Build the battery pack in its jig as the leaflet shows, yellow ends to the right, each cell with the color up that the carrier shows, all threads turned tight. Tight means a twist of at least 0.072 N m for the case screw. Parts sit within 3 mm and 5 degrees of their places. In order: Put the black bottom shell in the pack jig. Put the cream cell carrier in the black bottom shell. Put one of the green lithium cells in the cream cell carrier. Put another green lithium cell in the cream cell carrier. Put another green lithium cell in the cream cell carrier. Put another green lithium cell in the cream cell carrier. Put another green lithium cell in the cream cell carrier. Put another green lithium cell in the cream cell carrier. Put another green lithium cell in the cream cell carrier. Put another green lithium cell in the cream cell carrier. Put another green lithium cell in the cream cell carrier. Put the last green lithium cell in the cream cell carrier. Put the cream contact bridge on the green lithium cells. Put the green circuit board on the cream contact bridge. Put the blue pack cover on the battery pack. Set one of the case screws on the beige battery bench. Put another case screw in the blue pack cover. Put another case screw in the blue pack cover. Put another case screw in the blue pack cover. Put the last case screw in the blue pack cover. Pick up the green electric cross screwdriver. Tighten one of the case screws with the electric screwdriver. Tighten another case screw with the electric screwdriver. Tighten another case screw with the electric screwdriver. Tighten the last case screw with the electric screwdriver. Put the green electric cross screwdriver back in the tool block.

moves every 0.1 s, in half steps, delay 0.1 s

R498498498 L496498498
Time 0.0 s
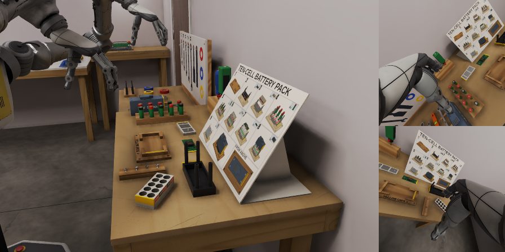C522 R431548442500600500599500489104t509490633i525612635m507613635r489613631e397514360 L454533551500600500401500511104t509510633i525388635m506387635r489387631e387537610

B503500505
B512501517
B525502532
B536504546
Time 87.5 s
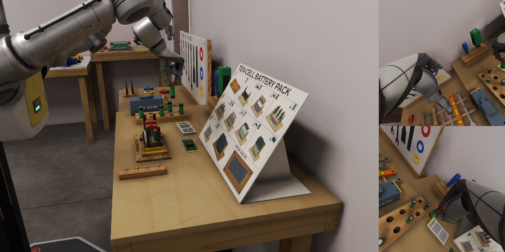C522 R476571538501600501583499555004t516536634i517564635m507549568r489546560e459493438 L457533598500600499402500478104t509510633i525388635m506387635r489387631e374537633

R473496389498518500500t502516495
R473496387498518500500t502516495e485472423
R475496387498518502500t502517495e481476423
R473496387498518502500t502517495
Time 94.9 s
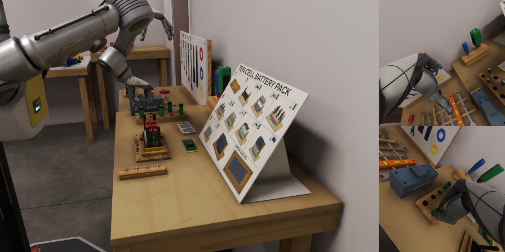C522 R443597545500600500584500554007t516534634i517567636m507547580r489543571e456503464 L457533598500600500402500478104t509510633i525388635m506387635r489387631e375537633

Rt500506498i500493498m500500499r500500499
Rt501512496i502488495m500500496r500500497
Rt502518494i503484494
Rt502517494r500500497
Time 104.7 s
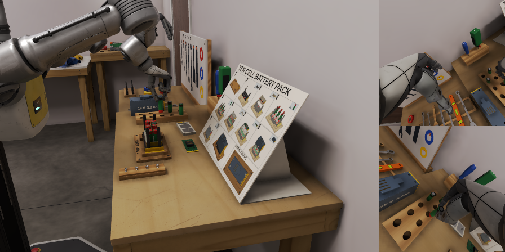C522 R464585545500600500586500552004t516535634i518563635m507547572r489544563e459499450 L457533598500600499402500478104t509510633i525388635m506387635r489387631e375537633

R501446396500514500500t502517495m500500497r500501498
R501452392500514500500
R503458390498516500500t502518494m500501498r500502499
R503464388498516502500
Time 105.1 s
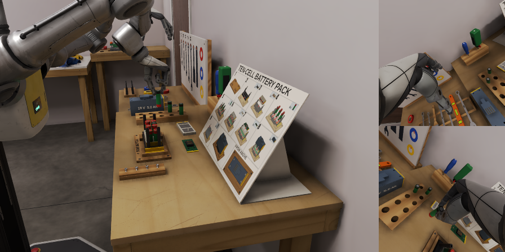C522 R465574524501600501590499543004t516535634i518563635m507547569r489545561e458490430 L457533598500600499402500478104t509510633i525388635m506387635r489387631e374537633

R501472388498516502500e482476405
R501478388498516502500
R501482398498516500500
R502488412498514500500
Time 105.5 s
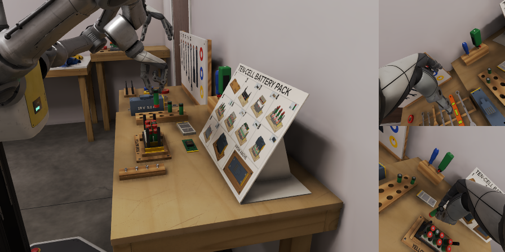C522 R465569504500600501594499533005t516535634i518563635m507548568r489547560e454486415 L457533598500600499402500478104t509510633i525388635m506387635r489387631e374537633

R501496424498512500500
R501504430498510502500
R501516436498510502500
R500530444498508500500e496512466
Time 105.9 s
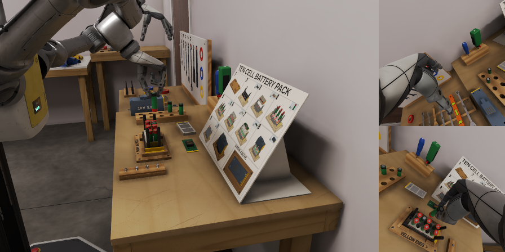C522 R465568488500600501597500525005t516535634i518563635m507548568r489547560e451486400 L457533598500600499402500478104t509510633i525388635m506387635r489387631e374537633

R500548466e508518490
R499560488e524528511
R500566498e529534523
R498562500e527532523
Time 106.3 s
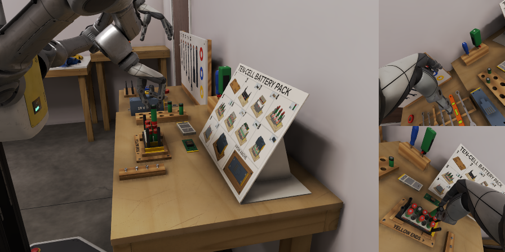C522 R466579481500600500598500522005t516535634i518563635m507548568r489547560e454492398 L457533598500600500402500478104t509510633i525388635m506387635r489387631e374537633

R498538498e517522515
hold
hold
hold
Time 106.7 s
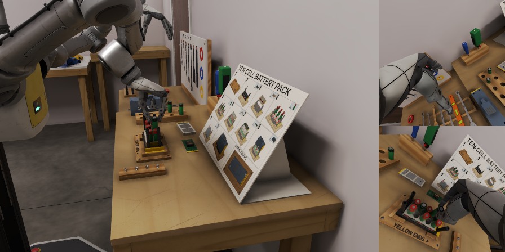C522 R466586481500600500598500522005t516535634i518563635m507548568r489547560e456494400 L457533598500600500402500478104t509510633i525388635m506387635r489387631e374537633

R498510498
R498524496500500498500
R498538496
R498542498
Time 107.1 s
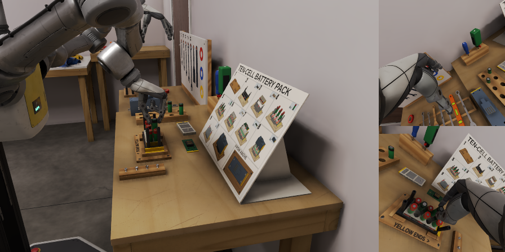C522 R466588481501600500598499522005t516535634i518563635m507548568r489547560e457496400 L457533598500600500402500478104t509510633i525388635m506387635r489387631e374537633

R496528498
hold
hold
hold
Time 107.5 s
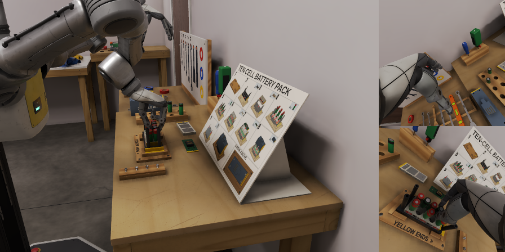C522 R466595480501600500598499522005t516535634i518563635m507548568r489547560e459500402 L457533598500600500402500478104t509510633i525388635m506387635r489387631e374537633

Rt503513496i501488496
Rt501505499i500496499
Rt500499500i500501500
hold
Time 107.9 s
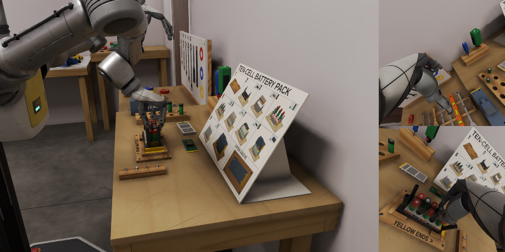C522 R466594480501600500598499522006t516534634i517564636m507548568r489547560e459500402 L457533598500600500402500478104t509510633i525388635m506387635r489387631e374537633

Rt500499500
Rt500499500i500500499
Rt500497500i500503500
Rt500496500i500505500
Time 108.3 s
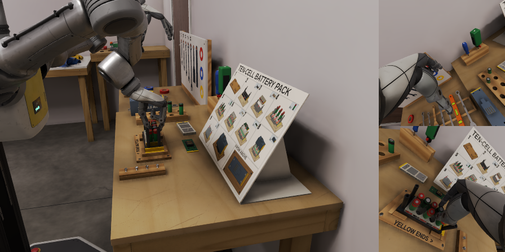C522 R466594480501600500598499522008t516532634i518566635m507548568r489547560e459500402 L457533598500600500402500478104t509510633i525388635m506387635r489387631e374537633

Rm500500501
Rt500499500i499503500m500499505r500498504
R500496498m500499506r500497507
R500480500i499501500m500500506r500497507
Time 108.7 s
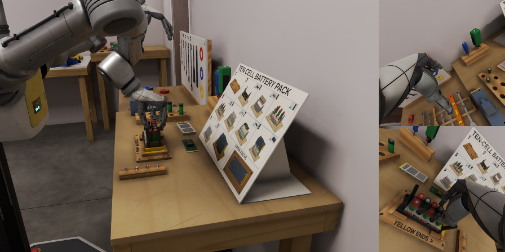C522 R466594480501600500598499522014t515529634i517571635m507548571r489546562e459499402 L457533598500600500402500478104t509510633i525388635m506387635r489387631e374537633

R502464508m500500502r500499506
R508462536500496500500m500500502r500500504
R515470567500490500500m500500502r500500503e506486548
R522476593500486500500e511492571
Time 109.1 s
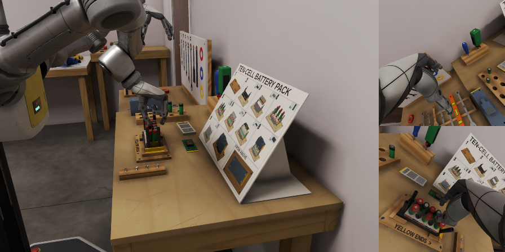C522 R467588486501600500597499524014t515530634i517571635m507547575r489544570e458496407 L457533598500600500402500478104t509510633i525388635m506387635r489387631e374537633

R525480605502486500500m500500502e515502579
R525486607502486500500m500500502e516512581
R525492607502484500500m500500502e514516581
R525498607502484500500m500500502
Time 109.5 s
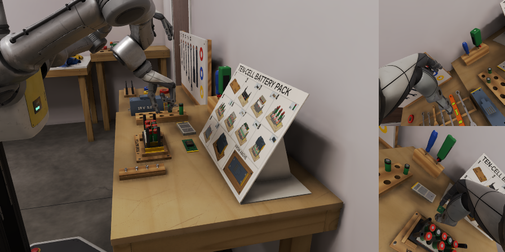C522 R472585505501600499595500532014t515530634i517572635m507547577r489543571e460496419 L457533598500600500402500478104t509510633i525388635m506387635r489387631e374537633

R527502609502484500500m500500502
R527510609502486500500m500500502
R525516609502486498500
R525520607504484498500
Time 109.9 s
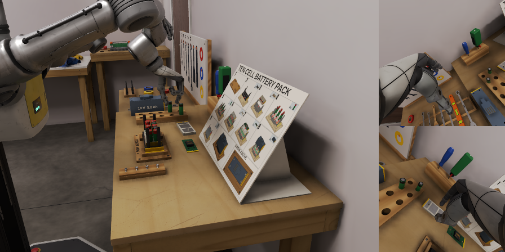C522 R478586531499600499590501544013t515530634i517572635m507547579r489543571e463503442 L457533598500600500402500478104t509510633i525388635m506387635r489387631e374537633

R525522603504486498500
R522522587504488498500
R515516565502490498500
R508510534
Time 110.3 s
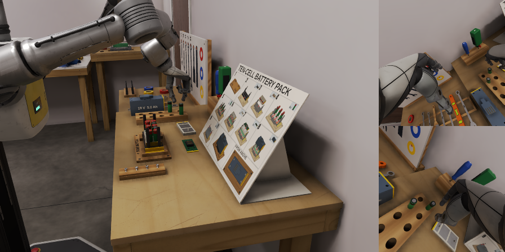C522 R483591551500600499585501552013t515530634i517572635m507547580r489543571e462512456 L457533598500600500402500478104t509510633i525388635m506387635r489387631e375537633

hold
R500498498
R498498496502500500500
hold
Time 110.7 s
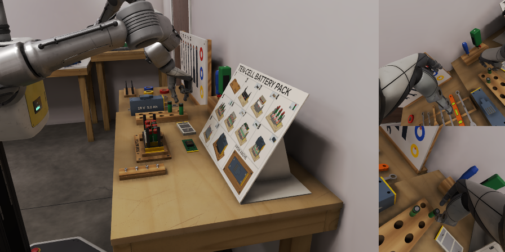C522 R484591554500600500585500553013t515530634i517572635m507547580r489543571e462513457 L457533598500600500402500478104t509510633i525388635m506387635r489387631e375537633

R498500498
R498510498
R498522498
R498524498
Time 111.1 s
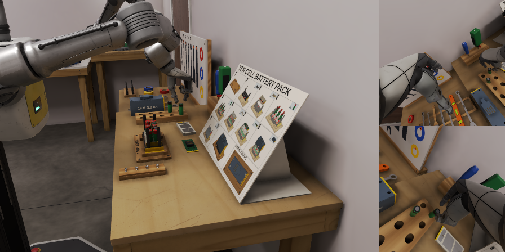C522 R484593555500600500585500553013t515530634i517572635m507547580r489543571e462515457 L457533598500600500402500478104t509510633i525388635m506387635r489387631e374537633

R498520498
R498510498
hold
R500498496
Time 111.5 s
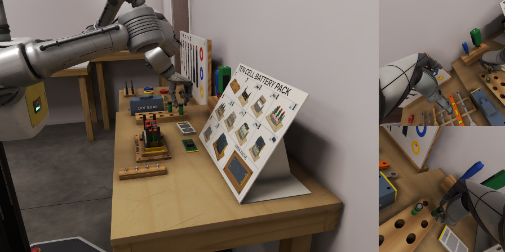C522 R484597555500600500584500554013t515530634i517572635m507547580r489543571e463516458 L457533598500600500402500478104t509510633i525388635m506387635r489387631e374537633

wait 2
R498498498
Rt501503500i500497500
Rt501505500i500495500
hold
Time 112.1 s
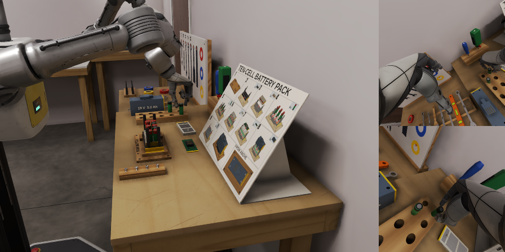C522 R484597555500600500585500553012t515531634i517570635m507547580r489543571e463516458 L457533598500600500402500478104t509510633i525388635m506387635r489387631e374537633

Rt501504500i500495500
Rt500503500i500495500
Rt500499500i500499500
Rt500506498i501494498m500500499r500500499
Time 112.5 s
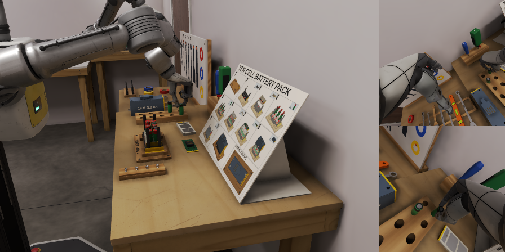C522 R484597555500600500585500553006t516534634i517566636m507547580r489543571e463516458 L457533598500600500402500478104t509510633i525388635m506387635r489387631e374537633

Rt501513496i502488495m500500496r500500497
Rt502518494i503484494
Rt501517495r500500497
R498494498t501517495m500500497r500500497
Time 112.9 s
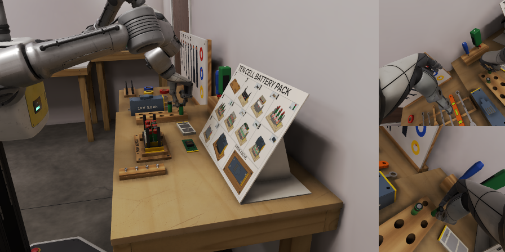C522 R484597555500600500585500553004t516535634i517564635m507547576r489543568e463516458 L457533598500600500402500478104t509510633i525388635m506387635r489387631e374537633

R498490498t501516495m500500497r500500497
R498480496t501516495m500500497r500501497
R498466496t501516495m500500497r500501497
R493454486500502500500t501516495m500500497r500501497
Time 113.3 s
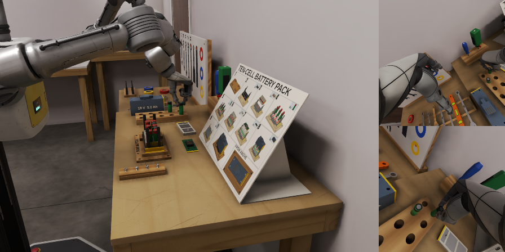C522 R484595555500600500585500553004t516536634i518564635m507547574r489544565e463515458 L457533598500600500402500478104t509510633i525388635m506387635r489387631e374537633

R484450465500504500500t502516495m500500497r500501497
R473446439500508500500t502516495m500500497
R466444416500512500500t502516495m500501497r500501498
R460444402500516500500t502516495r500501499
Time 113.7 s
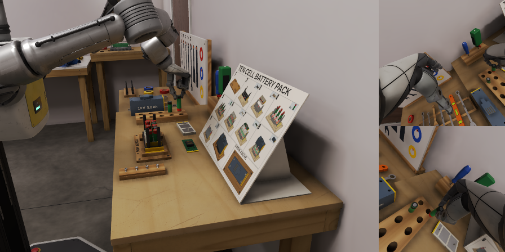C522 R482586548500600501586499551004t516536634i518564635m507547570r489545561e462507451 L457533598500600499402500478104t509510633i525388635m506387635r489387631e374537633

R459448398500516502500t502516495e487442427
R459452398498516502500t502516495
R457458396498516502500
R455464394498516502500
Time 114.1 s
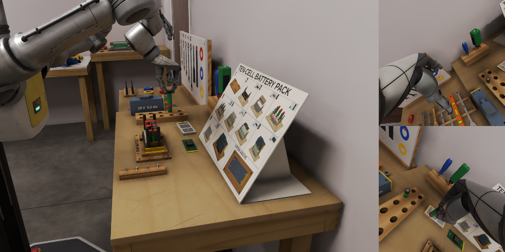C522 R473574526501600501592499540005t516536634i518564635m507548568r489546560e459492431 L457533598500600499402500478104t509510633i525388635m506387635r489387631e374537633

R455470392498516502500
R455476392498516502500
R455484390498518502500
R460500402498516502500e479484437
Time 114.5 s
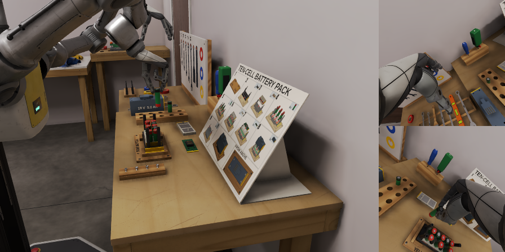C522 R463568504500600502596499529005t516536634i518564635m507548568r489546560e454486413 L457533598500600499402500478104t509510633i525388635m506387635r489387631e374537633

R467518422498512502500
R480538451
R491556478
R496566494498502500500
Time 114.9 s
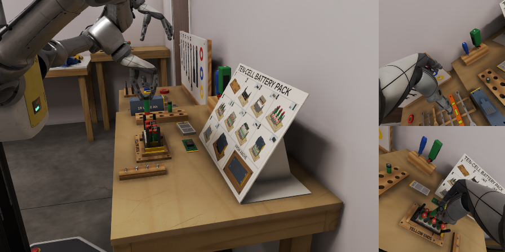C522 R458572491500600502597499522005t516536634i518564635m507548568r489546560e453486407 L457533598500600500402500478104t509510633i525388635m506387635r489387631e374537633

R498566498498502500500
R496552498
R496526496
hold
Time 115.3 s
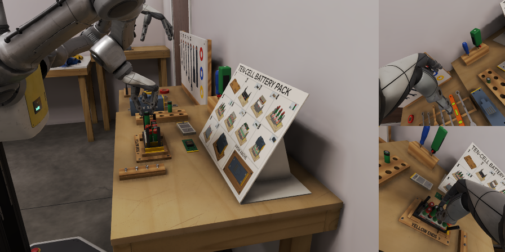C522 R458585490500600500598500522005t516536634i518564635m507548568r489546560e458493412 L457534598500600500402500478104t509510633i525388635m506387635r489387631e374537633

hold
hold
R500504500498500500500
R498512500496500498500
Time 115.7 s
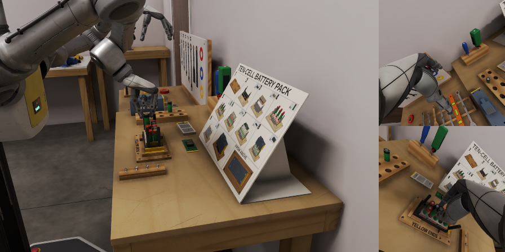C522 R458586490500600500598500521005t516536634i518564635m507548568r489546560e458493413 L457533598500600500402500478104t509510633i525388635m506387635r489387631e374537633

R498520498
R498524498e507510516
R498516498e506506510
hold
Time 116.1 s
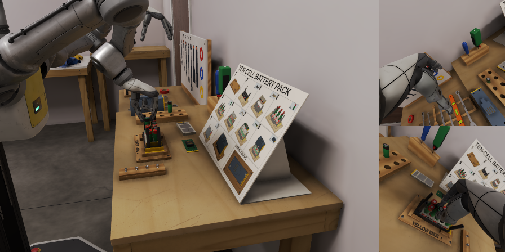C522 R458590490501600498598500521005t516536634i518564635m507548568r489546560e460495416 L457533598500600500402500478104t509510633i525388635m506387635r489387631e374537633

hold
hold
Rt503513496i501489496
Rt501504499i500496499
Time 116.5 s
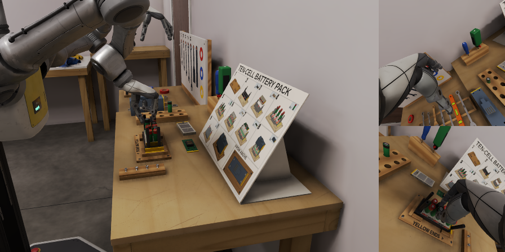C522 R458590490501600499598499521005t516536634i518564635m507548568r489546560e460495416 L457533598500600500402500478104t509510633i525388635m506387635r489387631e374537633

Rt500499500i500501500
hold
Ri500501500
Rt500500499i500501500
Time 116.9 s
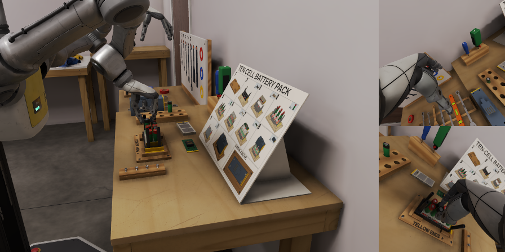C522 R458590490501600499598499521007t516533634i518565635m507548568r489546560e460495416 L457533598500600500402500478104t509510633i525388635m506387635r489387631e374537633

Rt500498500i500503500
Rt500497500i500505500
hold
Ri500504500
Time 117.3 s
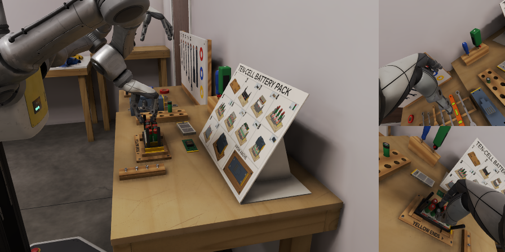C522 R458590490501600499598499521010t516532634i518567635m507548568r489546560e460495416 L457533598500600500402500478104t509510633i525388635m506387635r489387631e374537633

R498496498i500504501
R498480498
R500460502i499501501m500499502r500499502
R503456526500496500500m500499506r500499505
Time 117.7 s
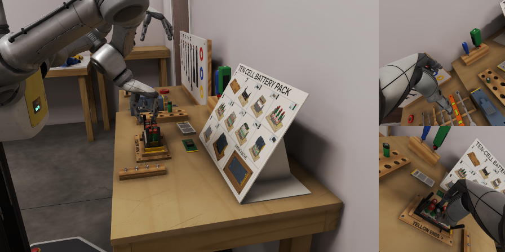C522 R458588490501600499598499522013t515530634i518572635m507548568r489546560e458493415 L457533598500600500402500478104t509510633i525388635m506387635r489387631e374537633

R508464554500492500500m500498508r500499506
R514484585500488500500t500499500m500499508r500499506
R519504603500486500500r500499505
R521514609502484500500m499501504r500499504e512526583
